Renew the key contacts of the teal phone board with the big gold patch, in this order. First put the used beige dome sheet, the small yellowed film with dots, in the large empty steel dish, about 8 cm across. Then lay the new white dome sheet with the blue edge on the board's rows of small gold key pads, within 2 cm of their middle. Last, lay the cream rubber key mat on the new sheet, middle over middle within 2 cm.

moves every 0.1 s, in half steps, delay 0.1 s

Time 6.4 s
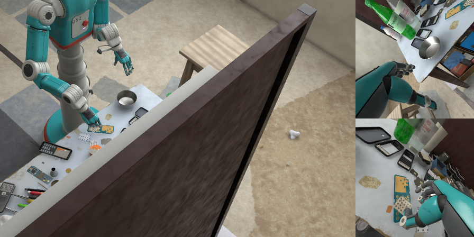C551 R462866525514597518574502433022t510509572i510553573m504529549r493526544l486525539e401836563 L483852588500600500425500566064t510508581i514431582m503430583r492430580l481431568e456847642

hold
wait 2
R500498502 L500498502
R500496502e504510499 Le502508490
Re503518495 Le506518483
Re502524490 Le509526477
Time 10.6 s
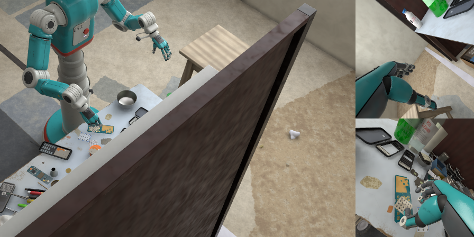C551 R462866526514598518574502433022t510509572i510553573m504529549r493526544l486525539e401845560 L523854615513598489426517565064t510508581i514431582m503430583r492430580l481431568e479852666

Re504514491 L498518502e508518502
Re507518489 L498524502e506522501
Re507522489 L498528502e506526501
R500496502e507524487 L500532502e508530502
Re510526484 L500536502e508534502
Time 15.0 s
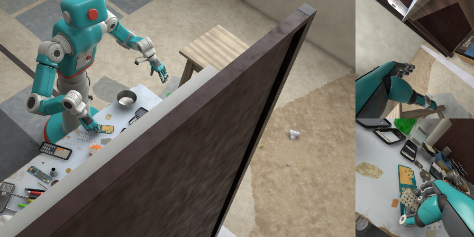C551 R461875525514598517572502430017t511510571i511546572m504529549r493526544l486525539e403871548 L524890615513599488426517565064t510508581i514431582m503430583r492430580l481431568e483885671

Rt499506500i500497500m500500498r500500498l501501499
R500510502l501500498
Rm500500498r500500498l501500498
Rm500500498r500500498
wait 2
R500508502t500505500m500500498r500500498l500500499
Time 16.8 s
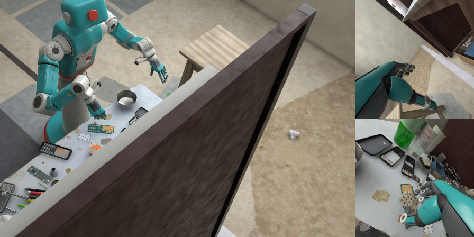C551 R469861534513598514567502426015t511512573i511545573m504529545r494527539l486527536e411863543 L523890615513598489426517565064t510508581i514431582m503430583r492430580l481431568e483886672

R568492583495512503500e572460498
R567498585495512503500t500505498i501496498e579460505
R564500582495512503500t500507498i501494497e579458513
R559502575497510503500m500500499e575456521
R547502558497508503500l500500499e559464521
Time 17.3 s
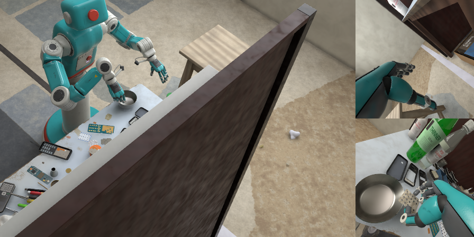C551 R487860555511599508558500419015t511512572i511545573m504529545r494527539l486527536e430852543 L524890615513598489426517565064t510508581i514431582m503430583r492430580l481431568e483886672

R531500538498506502500i501494498r500501499e539472517
R514498520e517484508
Rt500505499i501495499
Ri501495498r500500501l500500501
Rm500500501
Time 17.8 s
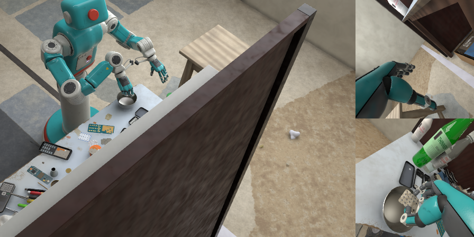C551 R493860562510599506555500417015t511512572i511545573m504529544r494528538l486527535e439845546 L523890616513598488426517565064t510508581i514431582m503430583r492430580l481431568e483885672

Rr500499501
hold
R496500499
hold
R496500499
R496500499
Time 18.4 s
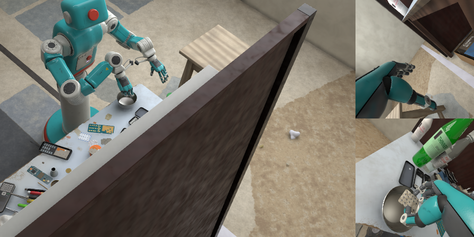C551 R492860561510599506556500417015t511512573i511545573m504529545r494527540l486527536e439845546 L524890616513598488426517565064t510508581i514431582m503430583r492430580l481431568e483885672

hold
hold
R496512499e495500497
R496524501e489498493
R496530501e489498493
R496530501502500498500e489500493
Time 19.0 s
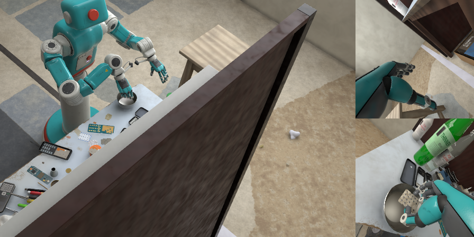C551 R492864561510599506556500417015t511512573i511545573m504529545r494527540l486527536e437845545 L524890615513598488426517565064t510508581i514431582m503430583r492430580l481431568e483885672

R496530499e491506496
R498526502t500504499i500497499
R498514502t500501500i500499500
Rt500499500i500501500
Rt500496500i500503500
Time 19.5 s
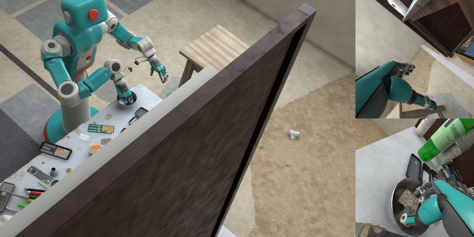C551 R492870561510599507556500417015t511512573i511545573m504529545r494527540l486527536e435847544 L523890615513598488426517565064t510508581i514431582m503430583r492430580l481431568e483885672

Ri500504500
hold
Rt500497500
Rt499496500i499503500
Ri499504500
Rt499495500
hold
Rt500494499i500505500
hold
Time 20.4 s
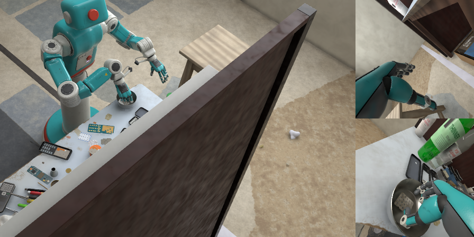C551 R492870561510599507555500417018t510510573i511547573m504529545r494527540l486527536e435847544 L523890616513598488426517565064t510508581i514431582m503430583r492430580l481431568e483885672

Rt500493500
R496490501t500499500i499504501m500500504r500499504l500499504
R498472500i499503501
R498456500500506500500t500501500
R496448499500516498500t499499500i500498500m500500501e511456505
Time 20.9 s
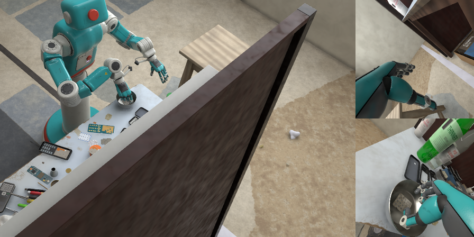C551 R492867561510599507555500417020t510509572i510550573m504529548r494526543l486526539e436845544 L523890615513599488426517565064t510508581i514431582m503430583r492430580l481431568e483885672

R484456488501526496500t500498500i500499499e497454497
R466472468501532496500t500497500i500502500e474462488
R449492446501532496500t500497500i499506500e446472478
R438504431501532496500t500497500i500507500e424474473
R431512425503532497500i500505500e419488478
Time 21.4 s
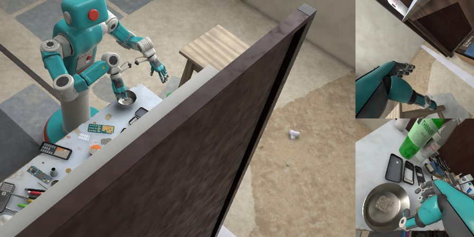C551 R486859555514599505535500407023t510507572i510552573m504529549r494526544l486526540e431835542 L524890616513598488426517565064t510508581i514431582m503430583r492430580l481431568e483885672

R429514425503534497500
R429514425501534496500
R429514423501532496500
R429514423501532496500
R429514425501532496500
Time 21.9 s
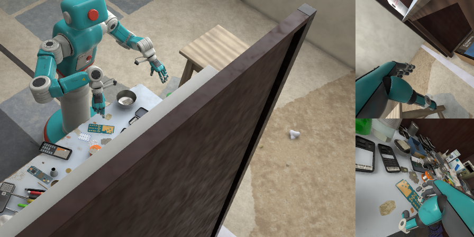C551 R468862534519598502506501400028t510505572i510557573m504529549r494526544l486526540e410836538 L523890615513599488426517565064t510508581i514431582m503430583r492430580l481431568e483885672

R434514430501530496500
R440512437500528498500
R454508451500522498500
R470506469500514498500
R483502484498508500500
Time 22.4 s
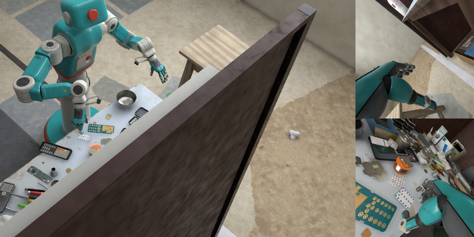C551 R452866516522597498481502402028t510505572i510557573m504529549r494526544l486526540e395839540 L523890615513598489426517565064t510508581i514431582m503430583r492430580l481431568e483885672

R493500494
hold
hold
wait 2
R501498504
R503498505
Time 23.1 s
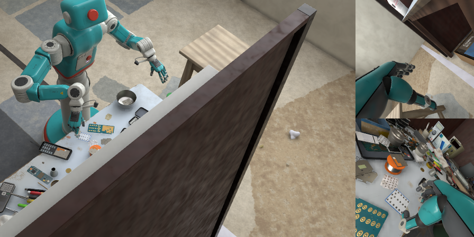C551 R450866514522597497477502403028t510505572i510557573m504529549r494526544l486526540e394839540 L523890615513598489426517565064t510508581i514431582m503430583r492430580l481431568e483885672

hold
R500498502
hold
hold
R498516500500502500500
R498534498
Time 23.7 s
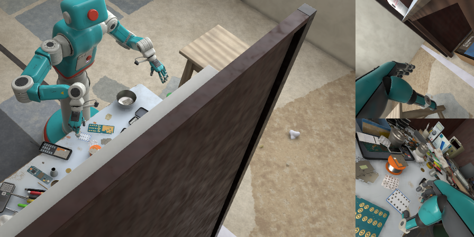C551 R451866514522597497477502403028t510505572i510557573m504529549r494526544l486526540e394839540 L523890615513598489426517565064t510508581i514431582m503430583r492430580l481431568e483885672

R498538498500504498500
R500532500
R500524502500502500500
R500516502
R500510502
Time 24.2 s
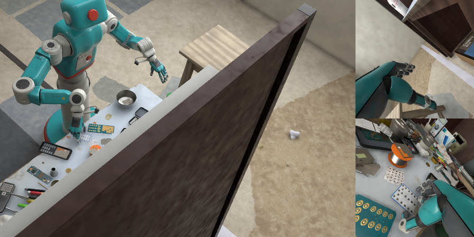C551 R451875514523597496475502403028t510505572i510557573m504529549r494526544l486526540e394842540 L523890615513598489426517565064t510508581i514431582m503430583r492430580l481431568e483885672

R500510502
hold
Rt500505500i500495501
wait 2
Ri500495501
Ri500495501
hold
